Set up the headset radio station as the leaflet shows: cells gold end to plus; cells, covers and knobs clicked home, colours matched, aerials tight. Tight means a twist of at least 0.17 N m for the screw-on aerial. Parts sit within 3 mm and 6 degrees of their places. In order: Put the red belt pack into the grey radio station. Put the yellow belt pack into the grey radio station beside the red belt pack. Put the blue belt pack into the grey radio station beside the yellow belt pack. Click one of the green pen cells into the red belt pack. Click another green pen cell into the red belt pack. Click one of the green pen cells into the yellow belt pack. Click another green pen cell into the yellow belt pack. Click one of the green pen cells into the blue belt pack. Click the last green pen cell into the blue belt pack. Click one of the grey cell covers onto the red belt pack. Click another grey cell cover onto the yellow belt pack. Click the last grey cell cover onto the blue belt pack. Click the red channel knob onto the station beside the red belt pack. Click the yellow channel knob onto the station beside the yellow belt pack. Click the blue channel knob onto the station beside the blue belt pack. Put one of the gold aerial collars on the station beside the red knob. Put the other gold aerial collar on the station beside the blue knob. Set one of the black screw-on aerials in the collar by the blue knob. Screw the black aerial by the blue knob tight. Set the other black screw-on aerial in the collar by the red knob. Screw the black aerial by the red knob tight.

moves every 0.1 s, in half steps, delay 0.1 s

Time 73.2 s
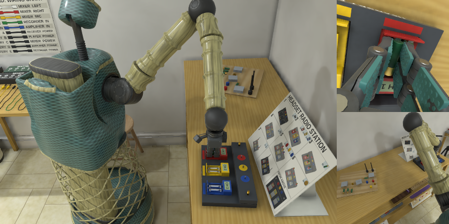C535 R539712476503597526509474596013e532582556

R498500499500500500510
R498500499498500499506
hold
R499498502
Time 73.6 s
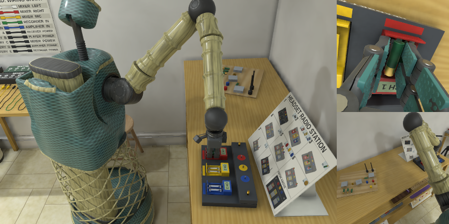C535 R539712475503597525509475596020e532582556

R499496502
R499484497
R499476495498500499500
R498482499486498501500e500504548
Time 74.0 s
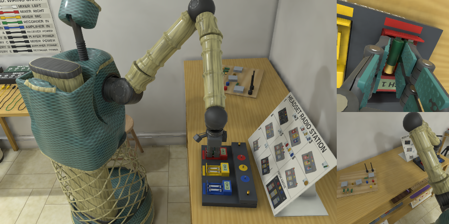C535 R539709475503597525509475596020e531581557

R500492507472498505500
R502498513466500506500
R501498510467500504500
R496498502480500502500
